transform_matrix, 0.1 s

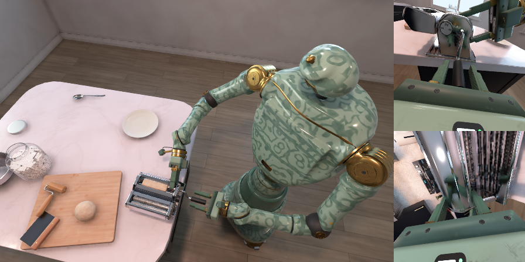R 527 -157 90, 60 65 -46, -35 -30 -89, 54. L 473 -74 28, 57 -80 -17, -81 -58 -1, 48. Camera 669 208 1017, -34 -48 -81, -83 55 2
right matrix: 0.718 -0.353 0.599 0.527 -0.694 -0.301 0.654 -0.157 -0.050 -0.886 -0.462 0.090; gripper: 0.054
left matrix: 0.092 -0.815 0.573 0.473 -0.148 -0.580 -0.801 -0.074 0.985 -0.011 -0.174 0.028; gripper: 0.048

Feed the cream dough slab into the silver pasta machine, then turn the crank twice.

right matrix: 0.713 -0.384 0.587 0.530 -0.698 -0.317 0.642 -0.159 -0.061 -0.867 -0.494 0.079; gripper: 0.030
left matrix: 0.097 -0.815 0.572 0.475 -0.148 -0.580 -0.801 -0.075 0.984 -0.007 -0.177 0.026; gripper: 0.045
